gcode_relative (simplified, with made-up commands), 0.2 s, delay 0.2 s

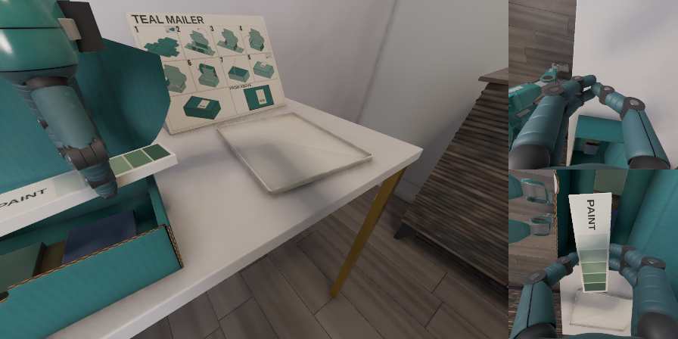R 405 -6 121, 0 0 -100, 98 19 0, 40, tips 0 -28 145, 12 29 146, -12 28 146. L 367 390 124, -1 0 -100, 99 12 0, 0, tips 0 5 144, 12 -4 146, -12 -3 146. Base. Head -33 36. Camera 181 -48 239, 68 -45 -58, -55 -83 0

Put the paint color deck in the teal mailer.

T1 G91 G1 X7.7 Y33.6 Z-13.1 A0.3 B-0.1 C-3.6 S25.2
